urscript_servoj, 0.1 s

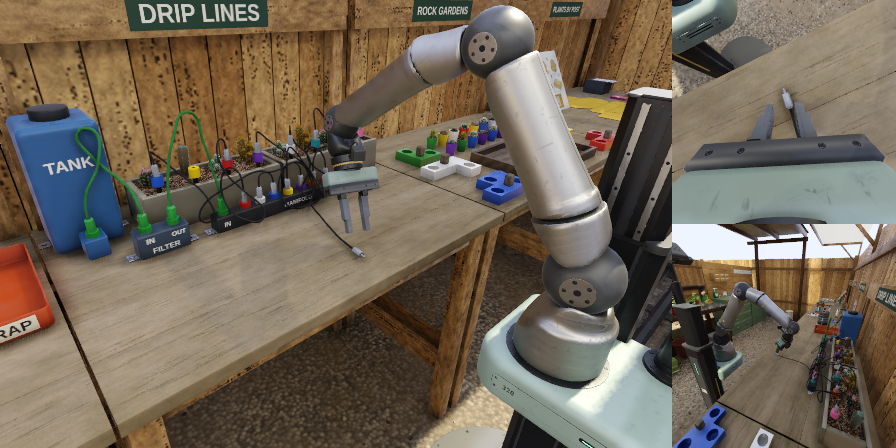R joints 77 26 -8 100 15 81 19, 138 -411 60, 16 45 -88, 94 -35 -1, 29. Torso joints 382. Camera 695 148 495, -58 -66 -48, -75 66 2
servoj([1.3359, 0.4595, -0.1477, 1.7429, 0.2696, 1.4112, 0.3388])
rq_move(188)
set_torso([0.382])

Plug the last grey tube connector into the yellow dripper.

servoj([1.3438, 0.5296, -0.1050, 1.7062, 0.2368, 1.4786, 0.2560])
